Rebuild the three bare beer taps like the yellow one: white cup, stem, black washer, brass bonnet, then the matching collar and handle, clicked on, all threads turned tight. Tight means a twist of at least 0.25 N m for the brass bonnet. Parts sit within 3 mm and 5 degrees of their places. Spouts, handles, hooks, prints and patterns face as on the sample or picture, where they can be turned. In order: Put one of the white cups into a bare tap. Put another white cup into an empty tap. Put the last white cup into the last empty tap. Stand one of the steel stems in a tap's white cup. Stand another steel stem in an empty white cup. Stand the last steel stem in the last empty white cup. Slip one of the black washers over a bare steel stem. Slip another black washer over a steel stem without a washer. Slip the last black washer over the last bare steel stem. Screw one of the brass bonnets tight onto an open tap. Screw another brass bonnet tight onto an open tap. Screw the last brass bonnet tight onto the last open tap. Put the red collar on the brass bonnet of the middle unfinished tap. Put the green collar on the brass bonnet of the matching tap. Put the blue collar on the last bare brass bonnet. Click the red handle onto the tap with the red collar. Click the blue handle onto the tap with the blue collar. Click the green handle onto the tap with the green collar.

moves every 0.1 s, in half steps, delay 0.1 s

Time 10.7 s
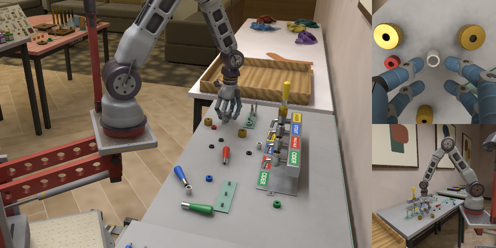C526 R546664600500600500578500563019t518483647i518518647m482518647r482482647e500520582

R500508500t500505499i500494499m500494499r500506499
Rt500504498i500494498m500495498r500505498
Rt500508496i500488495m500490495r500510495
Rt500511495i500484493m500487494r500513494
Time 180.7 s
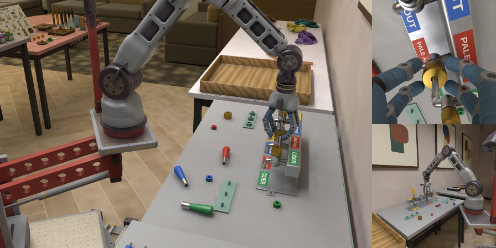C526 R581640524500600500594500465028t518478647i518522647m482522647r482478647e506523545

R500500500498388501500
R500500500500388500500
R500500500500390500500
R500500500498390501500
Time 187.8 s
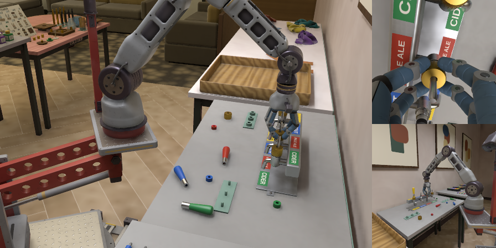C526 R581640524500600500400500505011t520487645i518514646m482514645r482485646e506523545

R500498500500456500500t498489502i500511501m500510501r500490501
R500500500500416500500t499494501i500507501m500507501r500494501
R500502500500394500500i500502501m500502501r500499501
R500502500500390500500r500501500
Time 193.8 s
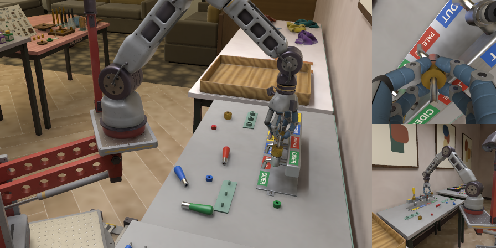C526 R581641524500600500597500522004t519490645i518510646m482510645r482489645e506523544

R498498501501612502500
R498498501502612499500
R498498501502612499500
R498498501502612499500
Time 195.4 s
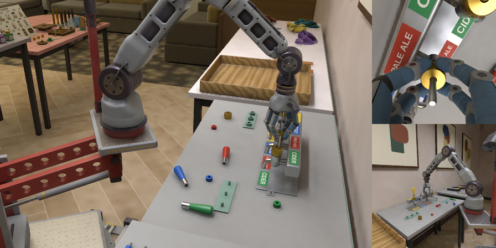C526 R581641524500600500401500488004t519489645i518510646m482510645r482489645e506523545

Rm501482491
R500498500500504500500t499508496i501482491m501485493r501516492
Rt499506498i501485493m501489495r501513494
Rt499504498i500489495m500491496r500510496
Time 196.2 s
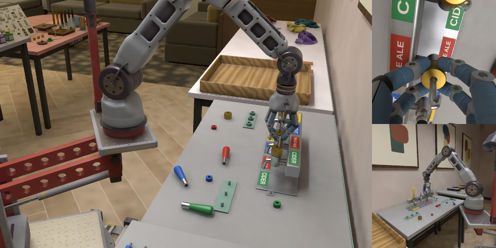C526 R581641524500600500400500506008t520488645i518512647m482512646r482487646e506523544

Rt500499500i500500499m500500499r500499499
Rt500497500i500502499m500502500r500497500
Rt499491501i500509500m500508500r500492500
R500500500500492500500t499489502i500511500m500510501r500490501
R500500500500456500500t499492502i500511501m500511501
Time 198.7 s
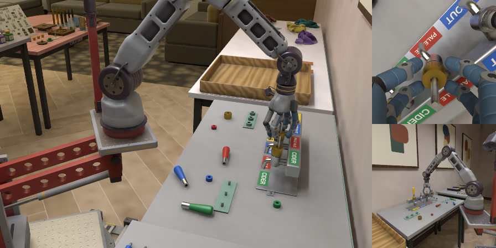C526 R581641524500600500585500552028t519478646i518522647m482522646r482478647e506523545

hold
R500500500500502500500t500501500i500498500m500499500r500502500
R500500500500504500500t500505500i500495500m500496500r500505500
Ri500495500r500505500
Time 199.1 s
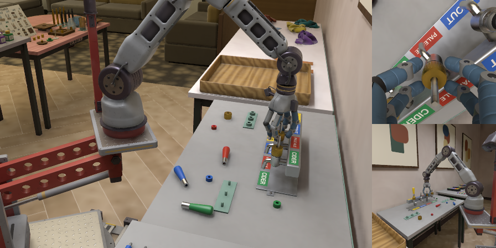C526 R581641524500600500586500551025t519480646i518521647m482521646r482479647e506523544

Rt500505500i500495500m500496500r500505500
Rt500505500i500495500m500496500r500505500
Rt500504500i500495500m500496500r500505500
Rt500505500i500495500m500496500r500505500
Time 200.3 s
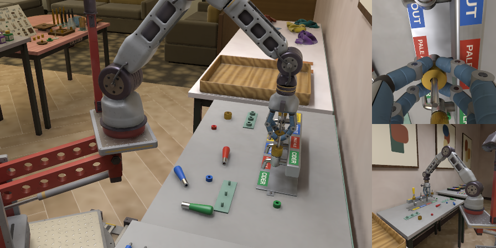C526 R581641524500600500584500446003t520492645i518510646m482511645r482490646e507523544

R500498500500604500500
R498498501502604499500
R498498501502604499500
R500498500500606500500
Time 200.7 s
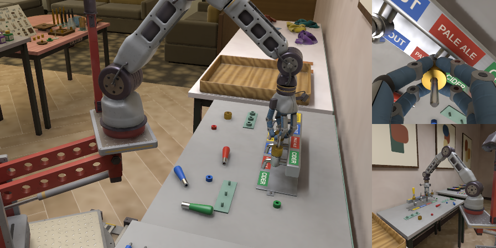C526 R581641524500600500531500405003t520492645i518510646m482511645r482490646e507524544

R500498500500606500500
R498498501499604498500
R498498501499602498500
R500498500502592499500
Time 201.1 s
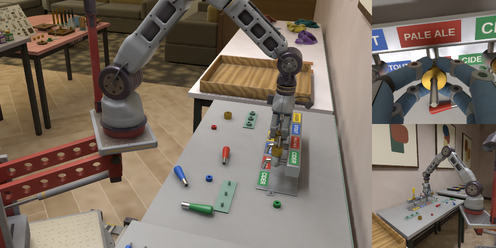C526 R581641524500600500447500415003t520491645i518510646m482511645r482490645e507523545

R500498500502580499500
R500498500500576500500i501474485r501527485
R500498500500570500500
R500498500500546500500
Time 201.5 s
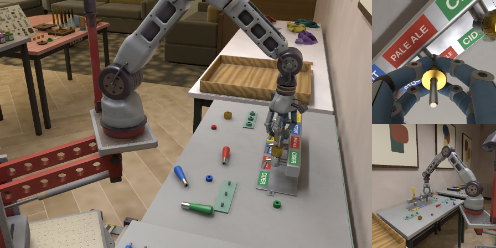C526 R581641524500600500414500449003t520491645i518510645m482511645r482490645e507524544

R498498501500522500500
hold
hold
R500498500500506500500t499508496i500486493m500487494r500514493
R500498500500502500500t500499500i500499500m500499500r500501500
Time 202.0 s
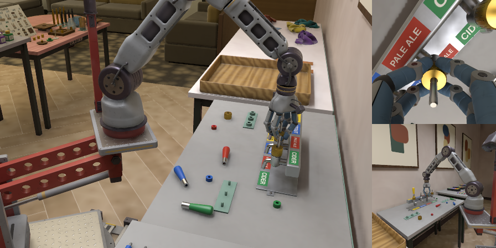C526 R581641524500600500409500458003t520491645i518510645m482511645r482490645e507524544

Ri500501500m500501500r500499500
hold
Rt500500499i500501500m500500499r500500499
Rt500499500m500500499r500499500
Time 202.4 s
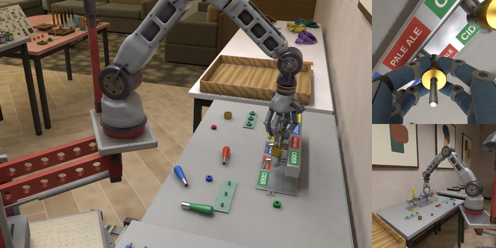C526 R581641524500600500409500458006t520489645i518512646m482513645r482488646e507523544

Rt500495500i500505500m500504500r500494500
Rt499489501i500512500m500511501r500488500
Rt498483501i500518500m500517501r500483500
R498496501t499488501i500517500m500514501r500485500
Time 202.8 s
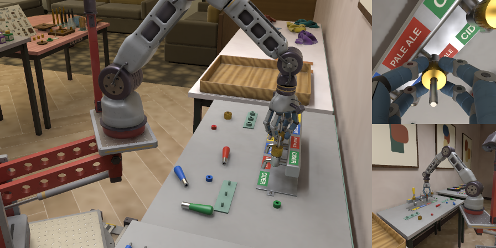C526 R581641524500600500409500458016t520484645i518516646m482517645r482484646e507523544

R493474506500498500500i500508501m500506501r500493501
R486450516500494500500t500499500i500501500r500499500
R476438540500476500500m500498500
R467440563500456500500i500498500r500502500
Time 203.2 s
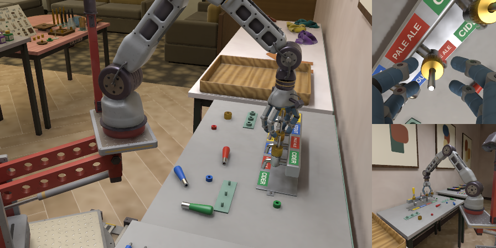C526 R579634527500600500411500455041t519472646i518529647m482528647r482471646e500519548

R467458575500438500500m500499500
R469480575500426500500i500499500
R472496574500424500500
R474504573501424502500
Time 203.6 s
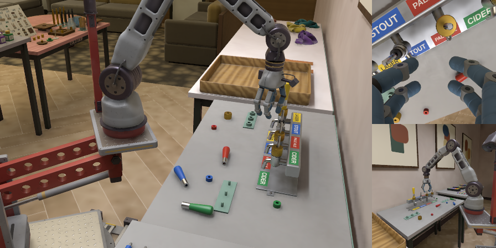C526 R572626541500600500437500423039t519473646i518528647m482527646r482473646e493514554

R477512575501422502500
R476514573500422500500
R476516573500424500500
R478520572500424500500
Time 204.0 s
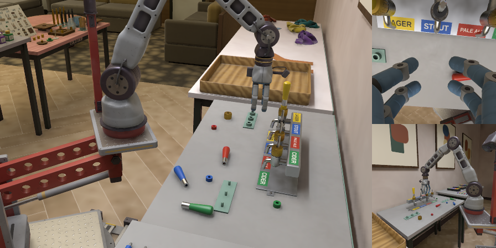C526 R567628557500600499490499400039t519473646i518528646m482527647r482473646e489511560

R478524570501424502500
R478524570502422501500
R480528570502422499500
R480530570500424500500
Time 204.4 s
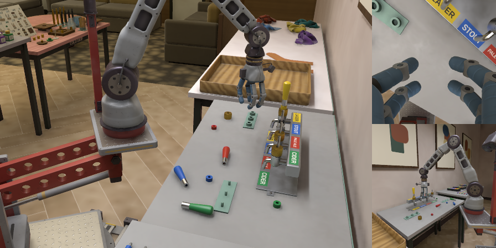C526 R562633572500600500547500412039t519473646i518528646m482527647r482473646e488511566

R480530570500424500500
R480530570500424500500
R482530569500424500500
R481534567500422500500
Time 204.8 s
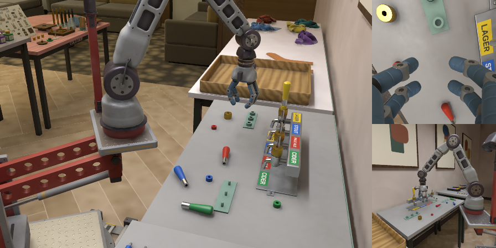C526 R557641590500600499591500459039t519473646i518528646m482527647r482473646e490513574

R481536567502422499500
R481536567501424502500
R480540572501428502500
R479544576502434499500
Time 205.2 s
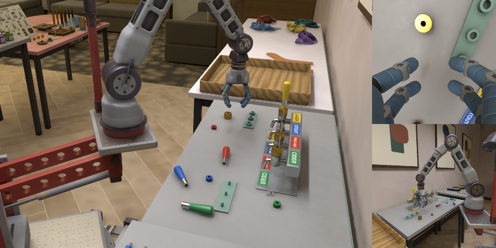C526 R552648605500600499599501516039t519473646i518528646m482527647r482473646e494516582

R482544565502456499500
R486536547500478500500
R492520525500492500500
R498506509
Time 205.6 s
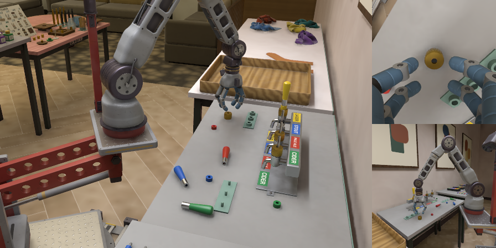C526 R549657617500600499590500544039t519473646i518528646m482527647r482473646e497520590

hold
hold
R499518498t500501500i500499500m500498500r500501500
R499538498t500504500i500495500m500495500r500504500
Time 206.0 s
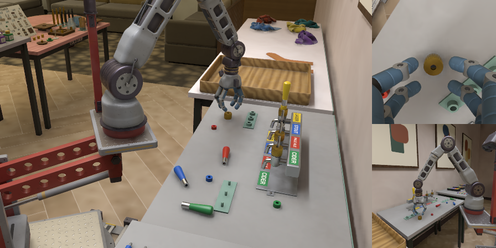C526 R549659617500600500590500544039t519473646i518528646m482527647r482473646e498521590

R501544498
R500536500t500504500i500495500m500495500r500504500
R500522500t500504500i500495500m500495500r500504500
Rt500504500i500495500m500495500r500504500
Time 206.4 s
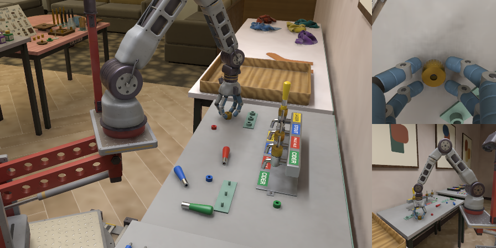C526 R549666617500600500590500544029t519478646i518522646m482521647r482477646e503525593

Rt500504500i500495500m500495500r500504500
Rt500504500i500495500m500495500r500504500
Rt500504500i500495500m500495500r500504500
Rt500504500i500495500m500495500r500504500
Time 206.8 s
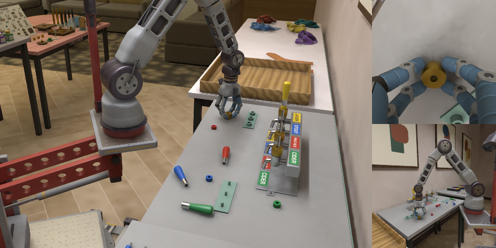C526 R549666617500600500590500544019t519482646i518517646m482516647r482481646e503524593

Rt500504500i500495500m500495500r500504500
Rt500504500i500495500m500496500r500504500
Rt499500500i500498499m500498499r500501500
Rt500508497i500487494m500487494r500513495
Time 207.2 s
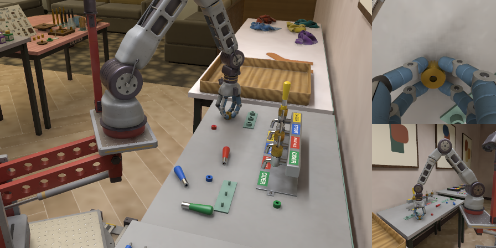C526 R549666617500600500590500544012t519486647i518513647m482513647r482484647e503524593

Rt500516492i500476487m500476487r500524488
Rt500522489i500470483m500470483r500531483
R500498500i500473485m500474485r500527485
R500490500i500472485m500474485r500527485
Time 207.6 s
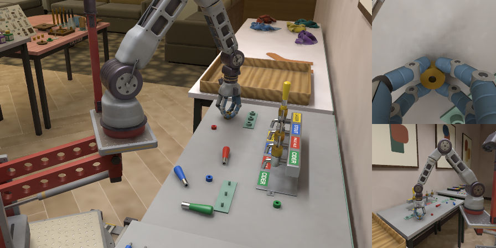C526 R549666617500600500590500544005t520489645i518510645m482508645r482489645e503525593

R501480498r500527485
R506464490
R513448478500496500500
R527432453500482500500
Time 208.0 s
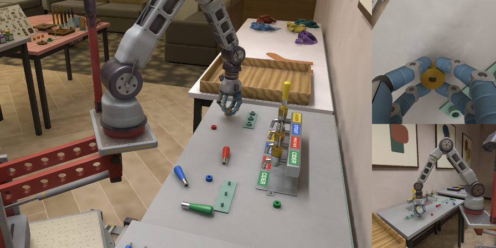C526 R550661616500600500590500544004t520489645i518509645m482508645r482488645e501522591

R537426432500464500500
R539434429500444500500
R538446434498428501500
R536452434498422501500
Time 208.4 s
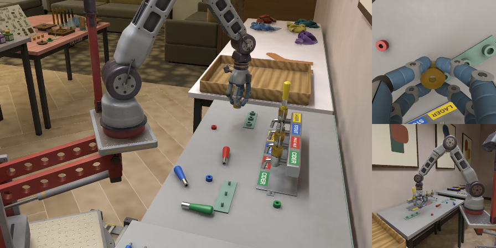C526 R557646602500600501571500571004t520489645i518509645m482508645r482488645e495516580

R536454434498420501500
R537456436498420499500
R537458436499420498500
R538460434500420500500
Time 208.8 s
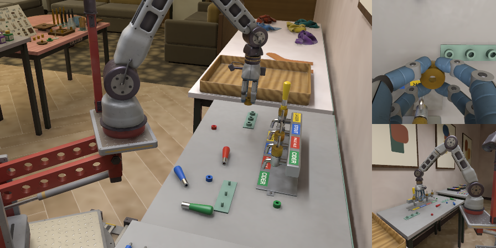C526 R567635586500600500511500599004t520489645i518509645m482508645r482488645e493514571

R537462432498420501500
R537462432498420499500
R537464432498422499500
R539466431498422501500
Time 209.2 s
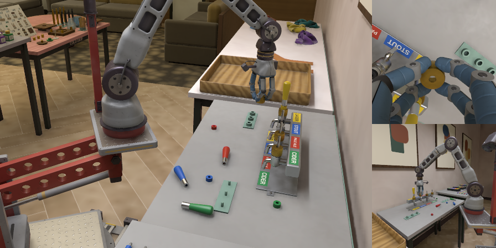C526 R575627571500600500453500588004t520489645i518509645m482508645r482488645e494514565

R539468429498420501500
R540472427500422500500i501472484m501475486r501528485
R542476426500430500500
R537492436498452499500
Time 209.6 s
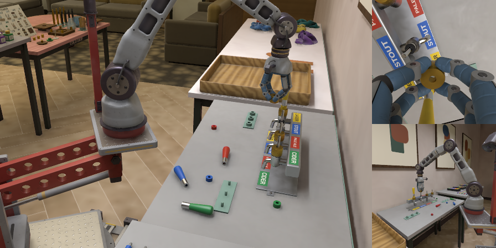C526 R584620555499600501413499549004t520489645i518509645m482508645r482489645e499517559

R526504451498474499500t498518490i501472484m501475485r501528484
R514508474i501472484m501475485r501528484
R504504491500496500500i501472484m501475485r501528484
Ri501472484m501475485r501528484
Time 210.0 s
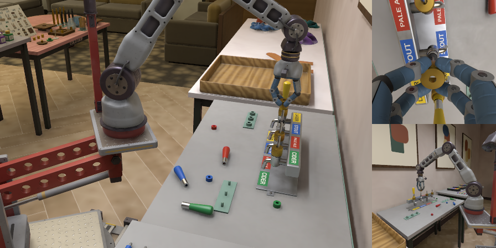C526 R588621548500600500407500538004t520490645i518509645m482508645r482489645e502519556

Ri501472484m501475485r501528484
R501502502i501472484m502475485r501528484
R502516501i502472484m502475485r502528484
R502532501i502472484m502475486r502528485
R502536499i502472484m502475486r502528485
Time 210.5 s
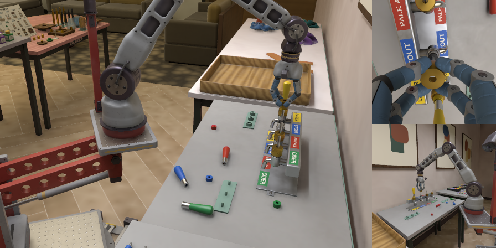C526 R588624549500600500407500538004t520490645i518509645m482508645r482489645e504520556

R500530500i502472484m502475486r502528485
R500522500i502472484m502475485r502528484
R500518500i502472484m502475485r502528484
R500522500i502472484m502475485r502528484
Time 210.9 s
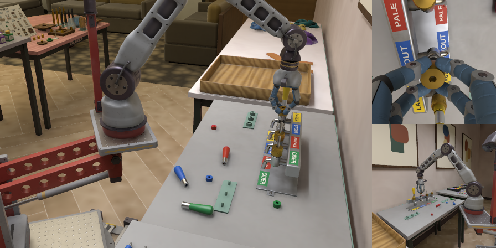C526 R588630549500600500407500538004t520490645i518510645m482508645r482489645e506521556

R500526500i502472484m502475485r502528484
R500532500i502472484m502475485r502528484
R500534500t497518491i502472484m502475485r502528484
R500526500i502472484m502475485r502528484
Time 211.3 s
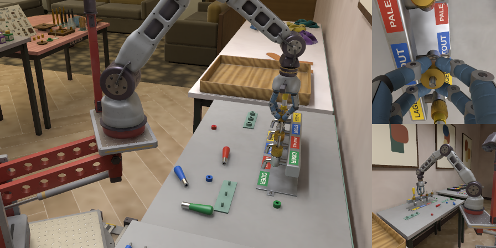C526 R588635549500600500407500538004t520490645i518510645m482508645r482489645e508523556

R500514500i502472484m502475485r502528484
R500506500i502472484m502475485r502528484
Ri502472484m502474485r502528484
Ri502472484m502475485r502528484
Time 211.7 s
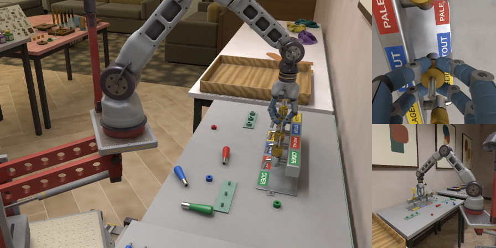C526 R588639549500600500407500538004t519489645i518510645m482508645r482489645e510524556

Ri502472484m502475485r502528484
R502500499500508500500t498517491i502474485m502476486r502526485
R502500499500546500500t498516492i502476487m502478488r502524487
R502500499499588498500t498515493i503477488m503480489r503523488
R501500498499606498500t498514493i503478489m503481490r503522489
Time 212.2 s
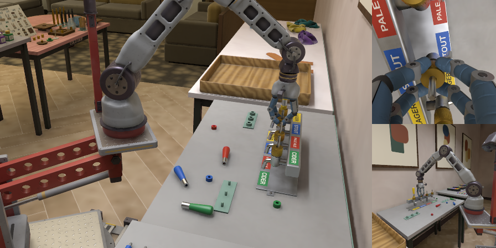C526 R588639549499600500419499558004t519489645i518510645m482508645r482489645e510524556

R501502498500610500500t498513494i503479490m503482491r503521490
R501502498500610500500i503480490m503482491r503520490
R501500498500610500500i503480490m503483491r503519490
R501502498500610500500t498512494i503480490m503483491r503519490
